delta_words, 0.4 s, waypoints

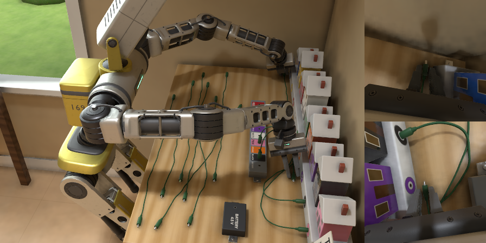R 336 931 937, 23 90 -37, -95 29 10, 17. L 426 931 1552, 34 81 48, 94 -28 -21, 17. Base. Camera 951, -1 61 79, 100 2 0

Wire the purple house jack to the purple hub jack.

R left 6 down 3 away 1 tipaway 1 ccw 5 tipleft 7 L left 8 down 2 away 1 tipaway 4 cw 2 tipleft 6 B500500500
